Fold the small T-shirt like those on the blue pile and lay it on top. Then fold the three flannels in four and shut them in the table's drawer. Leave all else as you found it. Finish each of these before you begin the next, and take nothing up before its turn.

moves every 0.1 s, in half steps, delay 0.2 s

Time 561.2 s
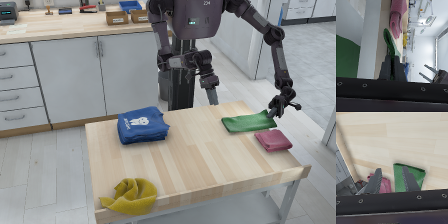C535 R556696548528585455476551583040e500688644 L630724566437521425476403493005e654656677

R488494492 L524478509506500481500
R488494492498500499500 L526478510504500485500
R488492492 L530476511504502487500
R488492492498500499500 L530474511504502487500
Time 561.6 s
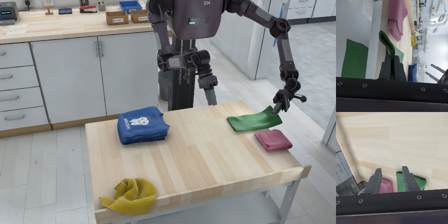C535 R554695546528585455476552582040e500688644 L635720567441531426464407490005e659649680

R488494492498500499500 L530474511504500487500
R486494490498500499500 L528474510504500487500
R484492489496500499500 L526476510504500487500
R484492489 L522476509504500487500
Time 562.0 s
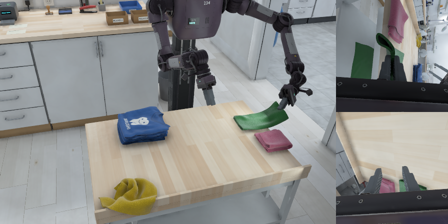C535 R551693544528584454477553582040e501687643 L643714570444540427454412487005e663640683

R484492489 L517478507504500485500
R486492490498500499500 L509478505505500483500
R486492492 L501480502505500483500
R486492492498500499500 L492480500506500481500
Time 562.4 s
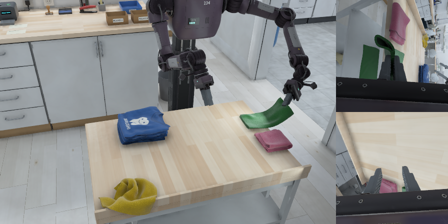C535 R549692542528583452477554581040e501687642 L647710571448547428447417485005e665635685

R486492490496500499500 L484480497506500479500e504474493
R485494487 L480480496507500477500
R484494489499500498500 L474480495507500477500
R486492490499500498500 L471484494507500477500
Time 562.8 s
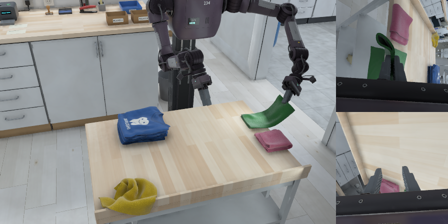C535 R546691539529582451477556580040e502687642 L645706570456557430435426481005e666630687

R488492492496500499500 L473488494507502475500
R488494492 L473490494507502475500
R488494492 L471492494508500473500
R488494492498500499500 L471496494508498471500
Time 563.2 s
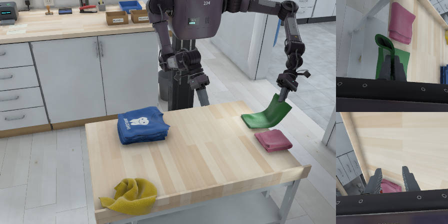C535 R544689536530581449477558579040e503686641 L639703569468568434422442478005e666625684

R488494492 L469496493510500467500
R490494493498500499500 L469496493510500467500
R489494495 L469496493509500469500
R490496497 L473498494508500471500
